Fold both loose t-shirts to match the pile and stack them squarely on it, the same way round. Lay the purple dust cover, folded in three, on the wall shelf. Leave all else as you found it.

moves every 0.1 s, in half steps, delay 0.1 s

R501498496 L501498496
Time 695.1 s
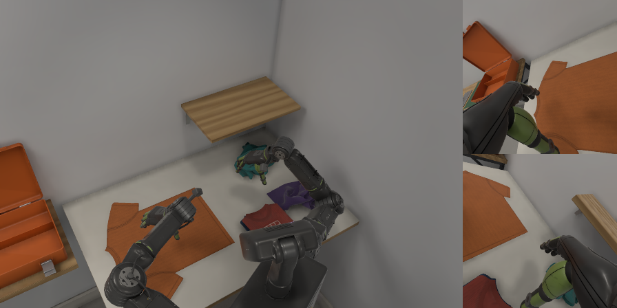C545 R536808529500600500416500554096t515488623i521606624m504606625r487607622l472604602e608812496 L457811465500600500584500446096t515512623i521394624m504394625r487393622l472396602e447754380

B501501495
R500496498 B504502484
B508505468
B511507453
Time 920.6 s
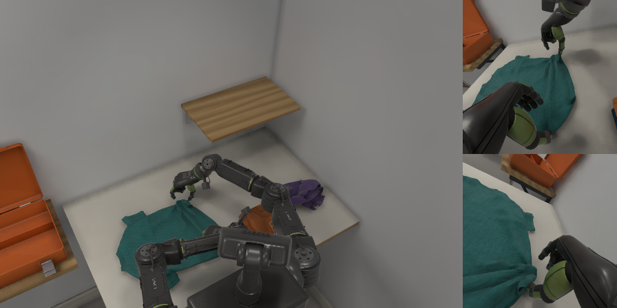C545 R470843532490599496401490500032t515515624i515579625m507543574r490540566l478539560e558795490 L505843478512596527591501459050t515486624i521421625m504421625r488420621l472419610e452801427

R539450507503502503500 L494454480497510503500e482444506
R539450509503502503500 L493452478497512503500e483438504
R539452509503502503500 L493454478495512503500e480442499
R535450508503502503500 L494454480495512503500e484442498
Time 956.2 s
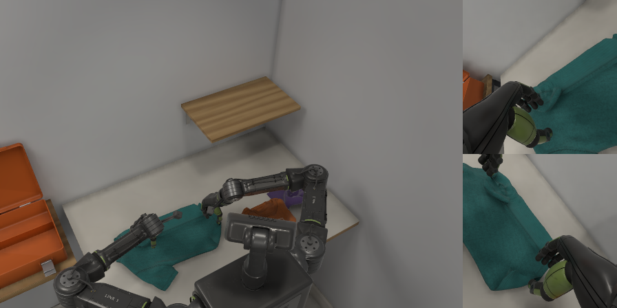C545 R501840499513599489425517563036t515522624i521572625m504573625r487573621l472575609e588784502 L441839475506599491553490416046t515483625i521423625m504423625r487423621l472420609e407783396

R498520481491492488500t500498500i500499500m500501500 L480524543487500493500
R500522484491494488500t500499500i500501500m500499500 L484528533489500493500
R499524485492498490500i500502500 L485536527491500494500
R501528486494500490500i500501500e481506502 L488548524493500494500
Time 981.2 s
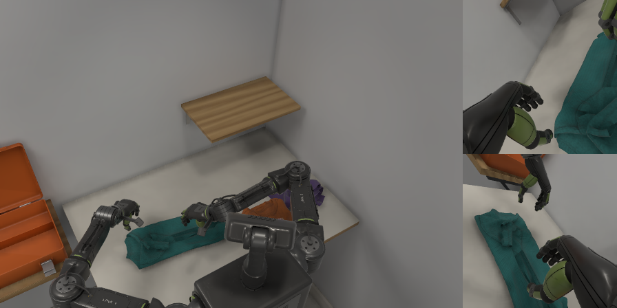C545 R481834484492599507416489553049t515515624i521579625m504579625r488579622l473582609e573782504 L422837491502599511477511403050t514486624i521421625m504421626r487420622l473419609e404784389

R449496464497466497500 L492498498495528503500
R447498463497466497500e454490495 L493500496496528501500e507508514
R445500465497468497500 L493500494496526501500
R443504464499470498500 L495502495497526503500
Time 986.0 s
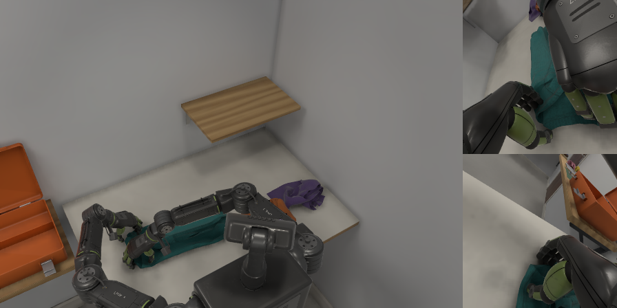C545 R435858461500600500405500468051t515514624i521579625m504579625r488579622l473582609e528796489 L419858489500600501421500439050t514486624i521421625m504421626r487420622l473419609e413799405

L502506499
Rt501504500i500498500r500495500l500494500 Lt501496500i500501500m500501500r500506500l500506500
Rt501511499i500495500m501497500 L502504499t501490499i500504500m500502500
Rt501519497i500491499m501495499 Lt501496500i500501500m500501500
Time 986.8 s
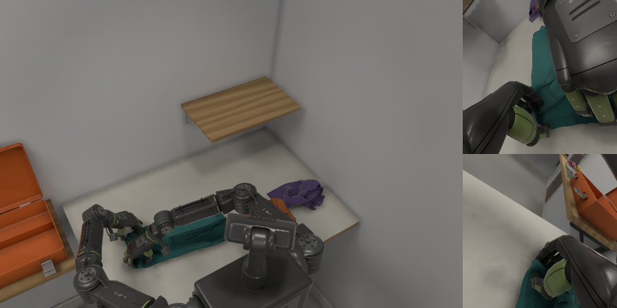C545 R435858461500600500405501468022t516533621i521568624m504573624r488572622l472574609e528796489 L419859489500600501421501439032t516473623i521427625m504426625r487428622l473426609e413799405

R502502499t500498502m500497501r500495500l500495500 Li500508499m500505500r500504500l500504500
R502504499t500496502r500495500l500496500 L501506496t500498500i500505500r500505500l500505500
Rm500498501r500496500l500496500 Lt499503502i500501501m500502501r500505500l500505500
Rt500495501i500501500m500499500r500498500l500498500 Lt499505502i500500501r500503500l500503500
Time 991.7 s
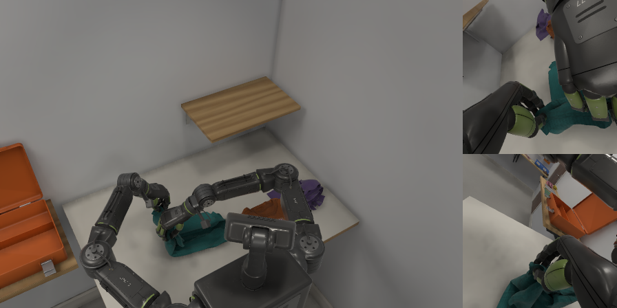C545 R463829471483598496405482473002t516543622i521560625m504559625r487554622l472557609e564785503 L450829500495600496422494438000t516456621i522441624m504441624r487444622l473442609e418783415

R550494516498500508500 L553492518e528486531
R549498518498500508500 L554498517500498502500
R549502518498502508500 L556502517500498502500
R550506516499502506500 L554506517
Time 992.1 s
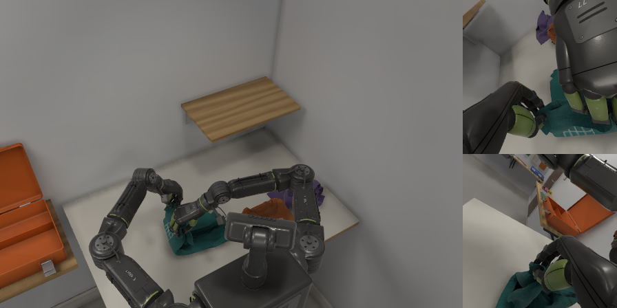C545 R474828475477597494406476474002t516543622i521560625m504559625r487554622l472557609e578785504 L461828505494600495423492437000t516456621i522441624m504441624r487444622l473442609e424780421

R548510513498502508500 L554510517498500501500
R546512515496502507500 L552512516
R546514515496502507500 L550514516500498502500
R544518514498502508500 L548518513500498502500
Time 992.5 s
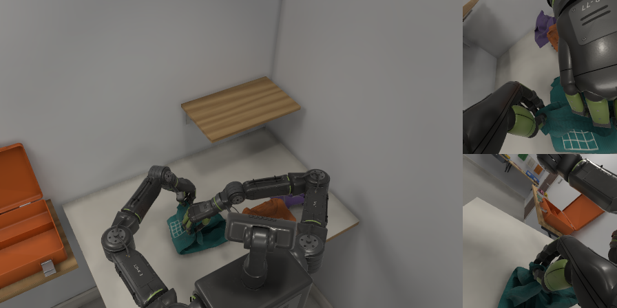C545 R485831480470595492408469477002t516543622i521560625m504559625r487554622l472557609e595790500 L474831509493599493423490437000t516456621i522441624m504441624r487444622l473442609e432781429

R542522514499502506500 L546522513500500502500e535502527
R540528511499502506500 L544526512500500502500
R539532511499502506500 L542530512500498502500
R539536511499502506500 L542536512500498502500
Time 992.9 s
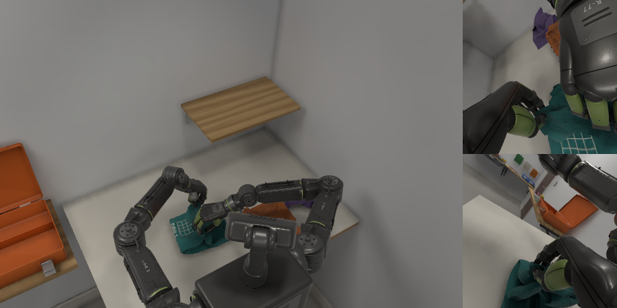C545 R493836482466594492409465478002t516543622i521560625m504559625r487554622l472557609e604792497 L483837512491599492424488437000t516456621i522441624m504441624r487444622l473442609e438782433

R536536512499502506500 L540534511t501490496
R537536511499502506500 L539536511500500502500
R535536510499500506500 L539536511
R531532509499500506500 L535532510500500502500
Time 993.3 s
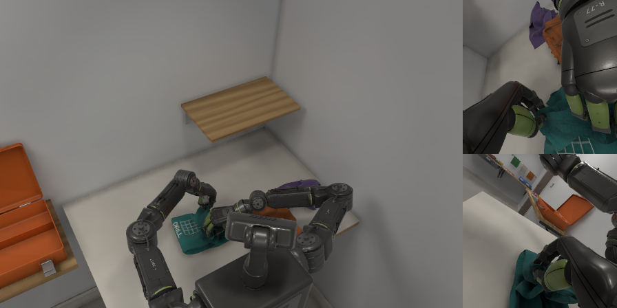C545 R502845486461592491411460480002t516543622i521560625m504559625r487554622l472557609e615796490 L493846516490599491424486436000t516456621i522441624m504441624r487444622l473442609e448787438

R523526507 L525524506
R514516503500502502500 L514514501
R504506499 L504506499
hold
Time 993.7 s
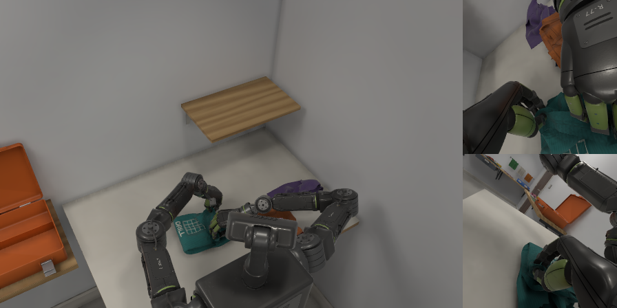C545 R506849487459591491411458481002t516543622i521560625m504559625r487554622l472557609e618798488 L497850517489599491424485436000t516456621i522441624m504441624r487444622l473442609e453790440

hold
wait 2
R499498496
R496498493 L497496495
hold
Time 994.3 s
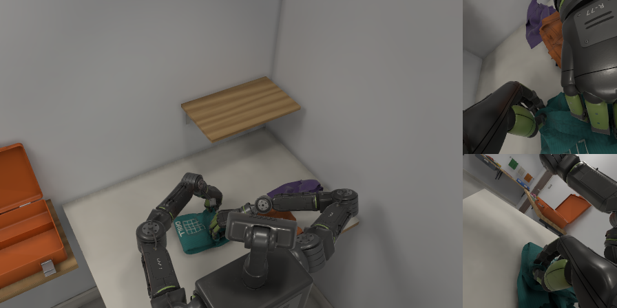C545 R506849487459591491411458481002t516543622i521560625m504559625r487554622l472557609e618798488 L497850517489599491424486436000t516456621i522441624m504441624r487444622l473442609e453790440

hold
L499498498
L499498498498500500500
hold
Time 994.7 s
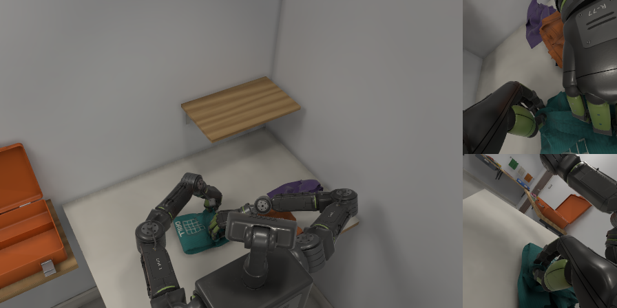C545 R505849487459591491411458481002t516543622i521560625m504559625r487554622l472557609e617798488 L496850517489599491424486436000t516456621i522441624m504441624r487444622l473442609e452790440

Rm500495498 L501498496
R499498498501498496500t501508497i499492497m500497498r500502500l500502500 L501498496502498499500t500494498i499506498m501501500r500499500l500498500
R499498498504498491500t500497500i500499499m500501499r500507500l500506500 L501498496505498495500t499506501i499499500m500497501r500494500l499494500
R500498498506500485500t499487502i500504500m500505500r501508499l501508500 L502498499506500493500t499515503i499494501m500493501r500491500l500493500
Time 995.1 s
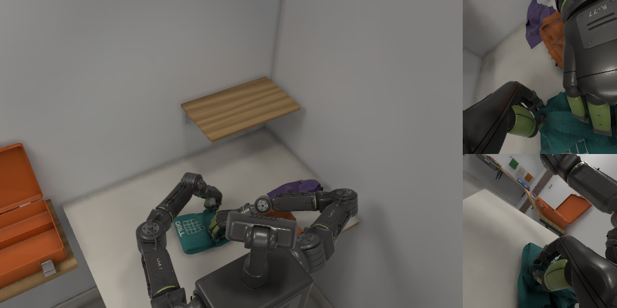C545 R505849487460591491411459480002t516543622i521560625m504560625r487555622l472557609e617798488 L497850517490599490425486436000t516456621i522441624m504441624r487444622l473442609e452790440

R502500499505500479500t499485502i500506500m500506500r500509500l500508500e484476517 L504498499509500490500t499517503i500493501m500493501r500491500l500493500
R502500500505500479500t499486502i500506501r500506500l500506500 L505498497509500490500l500494500
R502498500504500484500t500493501m500503500r500505500l500505500 L503498497506498493500i500497500r500497500
R502498499503500488500t500492500i500507500m500507500r500509500l500509500 L504496499505498495500t500509500i500492500m500493500r500492500l500491500
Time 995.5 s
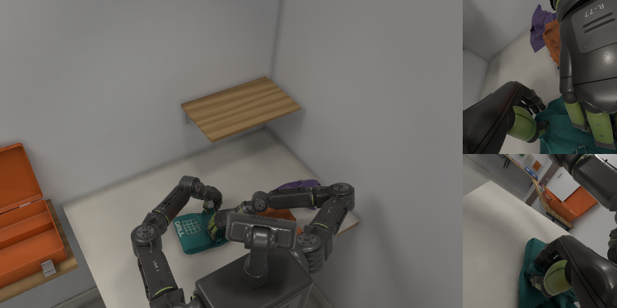C545 R506850487473596494406472479021t515529624i521565625m504565625r487564621l472566609e614794492 L497850517496600496424494435022t515471624i521435625m504434625r487434622l472433609e448792438

R502500499502500490500 Lt500507500m500493500e497496497
R504500499503500488500 L506496499505498495500
R506498501506500485500t500498500 L510496500506498491500
R510498502506500483500 L512498501506498491500
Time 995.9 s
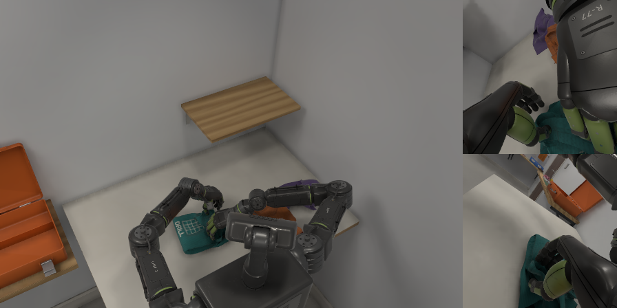C545 R507850488481598496404480479035t515522624i521571625m504572625r487573621l472574609e612793493 L499850518499600499425499434037t515479624i521427625m504427625r487427622l472425609e447792437

R513498505505500481500 L514498503508498492500
R517498506505500481500 L516498502508498492500
R519498508504500482500t501496500i500504500m500504500r500504500l500504500 L518498502508496492500t500503500i500497500m500497500r500497500l500496500
R521498507504500482500t501495500i500505500m500505500r500505500l500505500 L521496505508496492500t500506500i500494500m500494500r500494500l500494500
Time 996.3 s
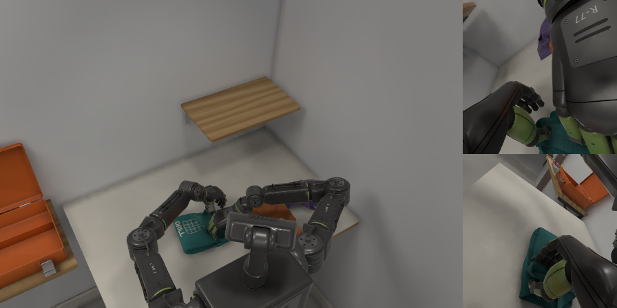C545 R511850490496600500402496478036t514521624i521572625m504572625r487573621l472575609e610790494 L503850519506600505426508433038t515480624i521427625m504427625r487426622l472424609e446795436

R524494510504500482500r500504500 L523494505508496492500
R524494510504500484500 L522494503506494493500
R521494507503500488500t500497500i500503500m500503500r500502500l500503500 L518494502505496495500
R506484499m500502500r500502500 L502484499
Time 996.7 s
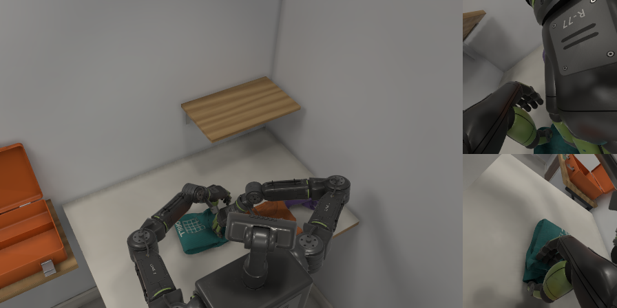C545 R517850492508600502403508478046t515516624i521577625m504577625r487578621l472580609e610788495 L508850521511599510430515431049t515485624i521421625m504421625r487420622l472419609e446796436

R490470491500500502500 L483468494500502502500
R477452484498500508500e497486503 L463448491495502505500
R470436479499500512500e497480503 L451434489492504506500
R472440479499500512500e497480503 L456438488494504507500
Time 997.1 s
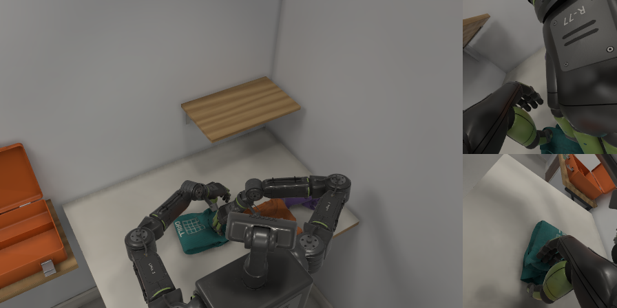C545 R515842491505600501403506478050t515514624i521579625m504579625r487579621l472582609e609785495 L503842521510599509429513431050t515485624i521421625m504421625r487420622l472419609e442790435

R479456483498500508500e497488503 L467452490495502505500
R488474491497500503500 L483472494497502503500
L493488496
hold
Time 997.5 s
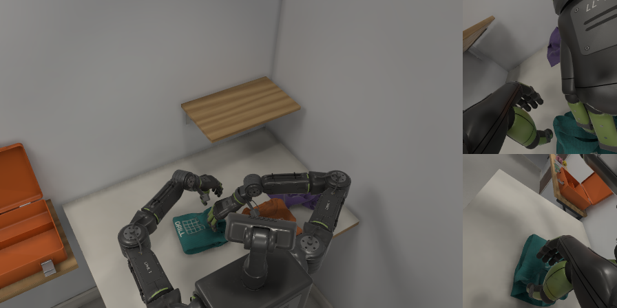C545 R511835488500600500402500478050t515514624i521579625m504579625r487579621l472582609e608784496 L497833519507600506427509432050t515485624i521421625m504421625r487420622l472419609e441787434

hold
hold
R487498493t500499500i500501500m500501500r500501500l500501500 L487498493500502500500t500502500i500499500m500499500r500499500l500498500e496494499
R472498487502498500500 L474498490500504502500
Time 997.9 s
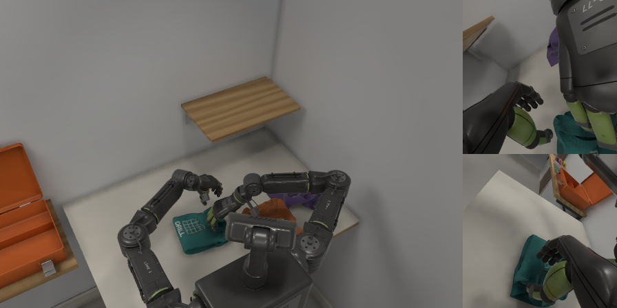C545 R510834488500600500402500478050t515514624i521579625m504579625r487579621l472582609e608784496 L497834519507600505427509433050t515485624i521421625m504421625r487420622l472419609e441786434

R455500483502496500500 L458498486500506502500
R445500479500496500500r500501500 L449500482498508501500
R441500478 L445502481497510503500
R443500481500498502500 L447504482497510503500
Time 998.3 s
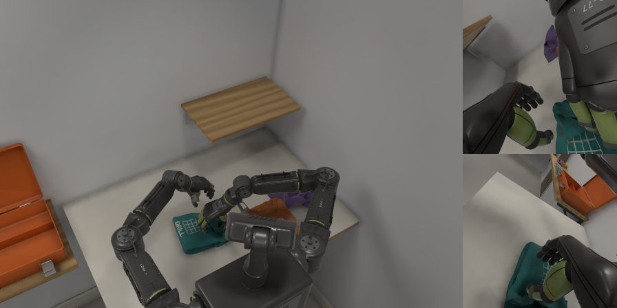C545 R500835485500600500403500476052t515513624i521580625m504580625r487580621l472583609e599784500 L487834516505600504423507436052t515487624i521420625m504420625r487419622l472417609e436786432

R447502482500496502500 L451504482498510501500
R449504482500496500500 L451506482499510504500
R451506482502496500500 L453510483499510504500
R451512482502496500500 L453516483497510503500
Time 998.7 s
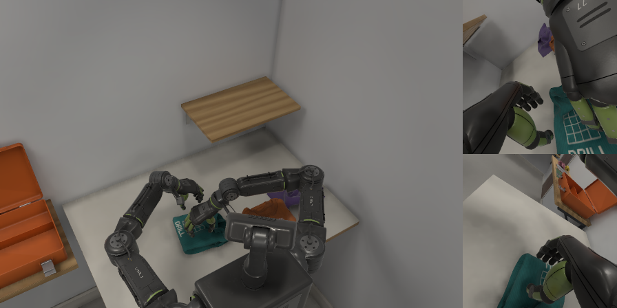C545 R489836481500600500404500473052t515513624i521580625m504580625r487581621l472583609e586785503 L476835513503600502418504442052t515487624i521420625m504420625r487419622l472417609e432788429

R453524483500496500500e448508504 L454526485497508503500e493508494
R456532486500496500500 L456532488497508503500
R466530488 L466528488497506503500
R478524491500498502500 L478522491500504502500
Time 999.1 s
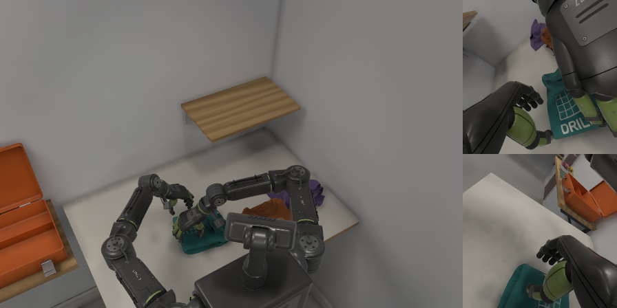C545 R479842479500600500404500470052t515513624i521580625m504580625r487581621l472583609e575787504 L466842510501600500415501448052t515487624i521420625m504420625r487419622l472417609e430791427

R489510495 L489512493
hold
R500498498502500500500
hold
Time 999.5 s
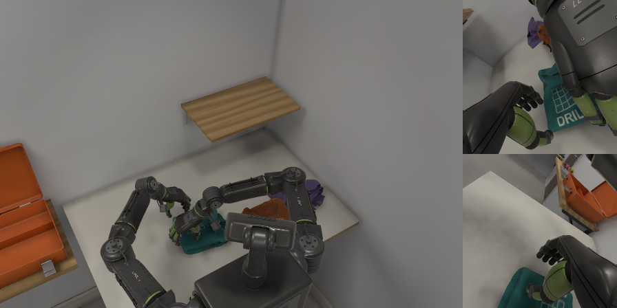C545 R476844478499600500405500470052t515513624i521580625m504580625r487581621l472583609e572789504 L464844509500600500414500449052t515487624i521420625m504420625r487419622l472417609e429792426

hold
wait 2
R502496499
hold
R502498499
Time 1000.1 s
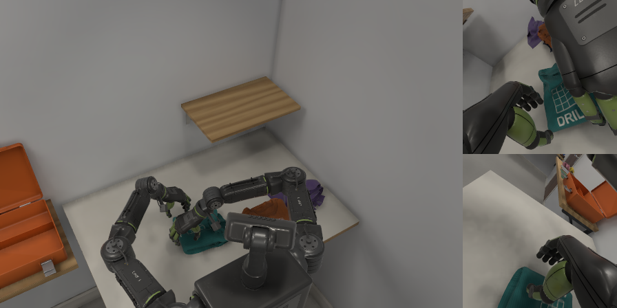C545 R477844478499600501405500470052t515513624i521580625m504580625r487581621l472583609e572789504 L464844509500600500414500449052t515487624i521420625m504420625r487419622l472417609e429792426

hold
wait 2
R500504498 L500504498500502500500
R500510500500498500500 L500510498
R500518500 L501518496500502500500
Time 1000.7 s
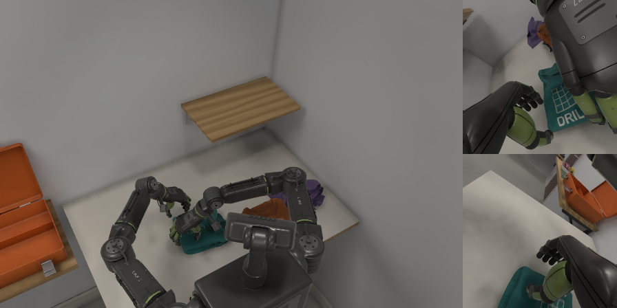C545 R477845478500600501405500470052t515513624i521580625m504580625r487581621l472583609e572790503 L464845509500600500414500449052t515487624i521420625m504420625r487419622l472417609e430793426

R500524498500498500500 L499524496
R500528498500498500500 L499526498500502502500
R500526498500498500500 L500524498500504502500
R502526499500498500500 L501526496
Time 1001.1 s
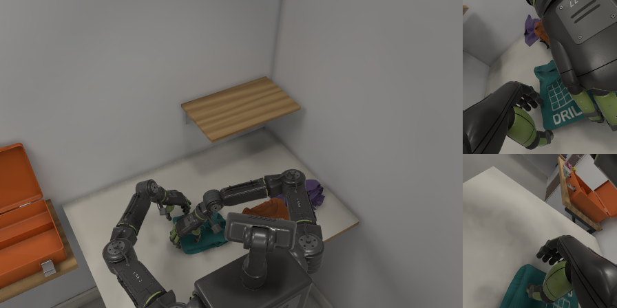C545 R477850479500600500405500468052t515513624i521580625m504580625r487581621l472583609e572793503 L464850509500600500413499451052t515487624i521420625m504420625r487419622l472417609e431796427

R502526499498498500500 L499526496500502500500
R500520500500498500500 L500520498
R500514500500498500500 L500512498
R500506498 L500504498
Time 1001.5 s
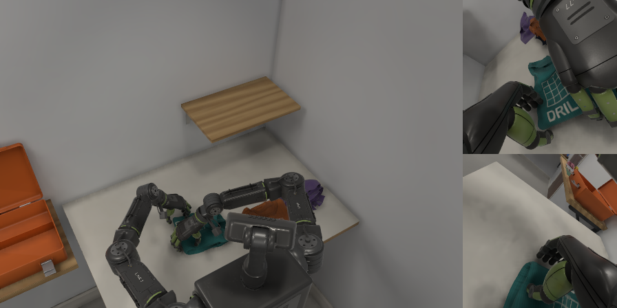C545 R477856479500600500406500467052t515513624i521580625m504580625r487581621l472583609e572796503 L464856509500600499412499452052t515487624i521420625m504420625r487419622l472417609e432799427

L500500498
hold
hold
Rt500500501
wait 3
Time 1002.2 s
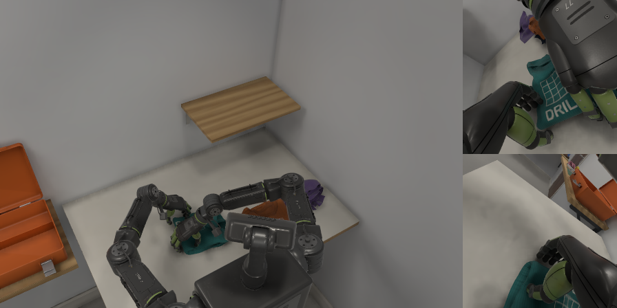C545 R477856479500600500406500466051t515514625i521580625m504580625r487581621l472583609e571796503 L464856509500600499412499452052t515487624i521420625m504420625r487419622l472417609e433799427

R500502498t500499500 L501500496
L501502496
R500502498 L499504498
R500504498 L499504498
L500504498
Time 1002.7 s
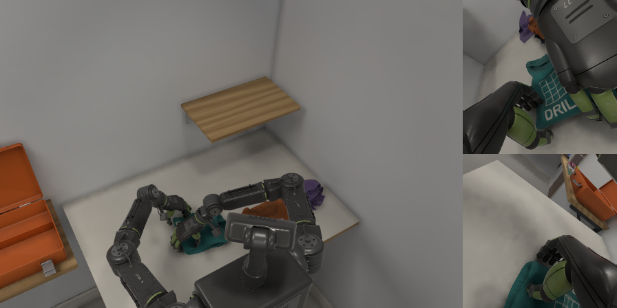C545 R477856479500600500406500466052t515513625i521580625m504580625r487581621l472583609e571796503 L464857509500600499412499452052t515487624i521420625m504420625r487419622l472417609e433800427

L500504498
R500504498 L500504498
Rt501502499i500498500m500498500r500498500l500498500 L500504498t500499500r500503500l500504500
Rt501505499m500499500r500494500l500494500 L500504498500502500500t501494500i500503500m500501500r500506500l500506500
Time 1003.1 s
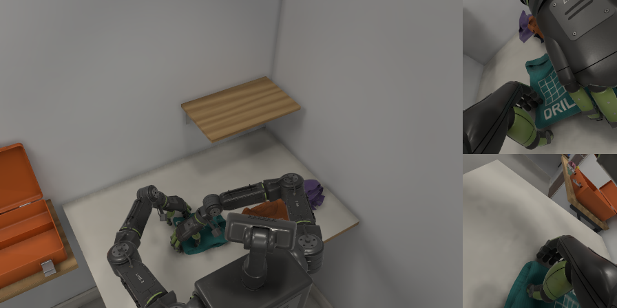C545 R477857479500600500406500466052t515513625i521580625m504580625r487581621l472583609e571796503 L464858509500600500412500452052t515487624i521420625m504420625r487419622l472417609e433800427

R502504499t500503500m500498500r500498500l500498500 Lt500497500i500502500m500502500r500502500l500502500
Rt501507500i500497500r500495500l500495500 Lt501493500i500503500r500504500l500504500
R500504498t500503500m500497500r500499500l500499500 L499504496t500498500i500503500m500503500r500501500l500501500
Rt500505500m500499500r500496500l500496500 Lt500495499m500501500r500503500l500504500
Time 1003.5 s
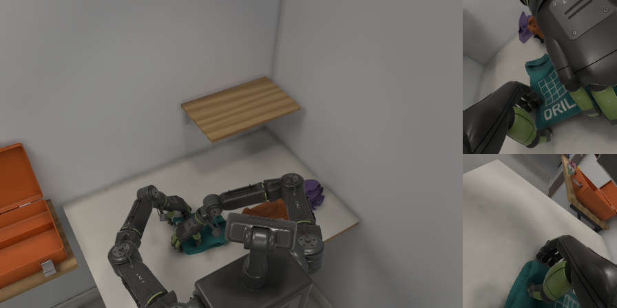C545 R477857479500600500406500466047t515516624i521577625m504578625r487576621l472578609e571796503 L464858509500600500412500453045t515482624i521422625m504422625r487424622l472422610e433800427

Rt500502500m500498500r500501500l500501500 L497506495t500501500m500503500r500499500l500499500
Rt500506500i500497500r500496500l500497500 Lt500497500m500501500r500503500l500503500
Rt500503500m500497500r500499500l501499500 Lt500492499i500505500m500502500
Rt501505500i500498500m500499500r500496500l501496500 Lt501485497i500509499m500503499
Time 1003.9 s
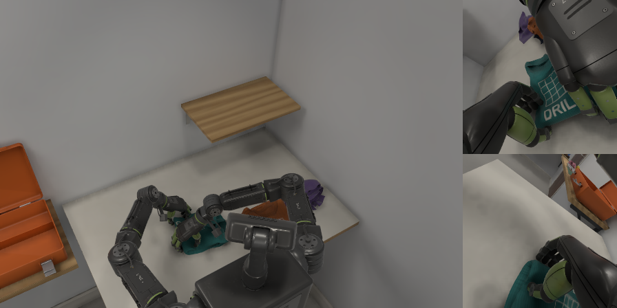C545 R477857479500600500406500467044t515517624i521575625m504576625r487574621l472576609e571796503 L464858509500600500412500453041t515479624i521422625m504424625r487426622l472424610e433801427

Rt500504500m500498500r500501500l500501500 L497506497t501482496i500511499m500505499r500502500l500502500
Rt501508499i500497500r500497500l500497500 Lt501488497m500505499r500503500l500503500
Rt501515497i500493499m500497499r500497500l500497500 Lt500497500i500505500r500504500l500504500
Rt502520496i500490498m500496499 L497506495t499503501m500503500r500505500l500505500
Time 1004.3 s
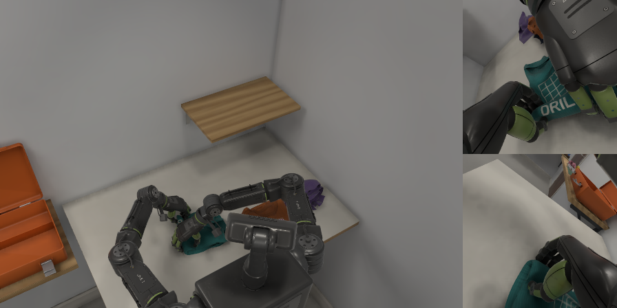C545 R477857479500600500406500466035t515522624i521571625m504573625r487571621l472573609e571796503 L464858509500600500412500453018t516463621i521431625m504429624r487430622l472428610e434801427

Ri500492498m500495499r500497500l500497500 Lt499505502i500501500m500501501
R499504498t501512498i500494499m500495500r500497500l500497500 Lt499505501r500501500l500501500
Rt500504500r500496500l500496500 Lt500508502i500499501r500498500l501497500
Rt500500501i500499501r500496500l500496500 Lt500509502i500498501m500499500r500496500l501496500
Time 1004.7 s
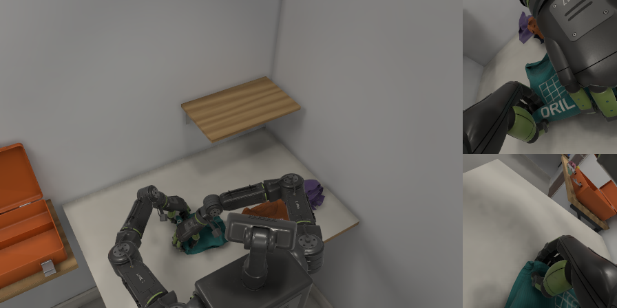C545 R477857479500600500406500466016t516535621i521564624m504568624r487568621l472570609e571797503 L465858509500600500412500453023t515468623i521431625m504430625r487433622l472431610e434801427

R501504496t500497501r500496500l500496500 Lt500508501r500496500l500496500
R500506498t499497501i500500501r500496500l500496500
Rt500497501 Lt500499500r500502500l500502500
Rt500496501i500501500r500499500l500500499 Lt500493499i500502500m500501500r500505500l500505500
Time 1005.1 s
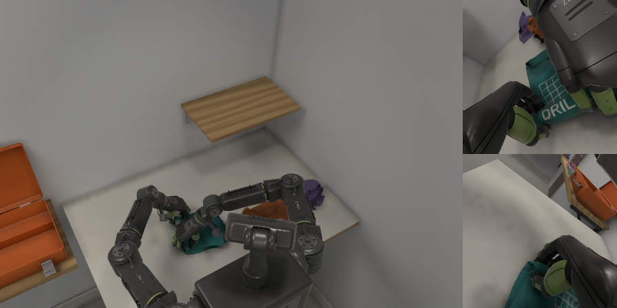C545 R477857479500600500406500466018t516533622i521564625m504567624r487563622l472564609e571797502 L464858509500600500412500453032t515477624i521430625m504429625r487429622l472427610e433801427

Rt499494502i500502501m500501501r500504500l500504500 Lt501487498i500505499m500503499r500505500
Rt499493502i500504501r500506500l500507500 Lt501482495i500509498m500505499
Rt499495502i500501501m500499501r500503500l500504500 Lt501485496i500509498l500502500
Rt500500501i500497499m500499500r500496500l500496500 Lt501488496i500508498m500504499r500502500
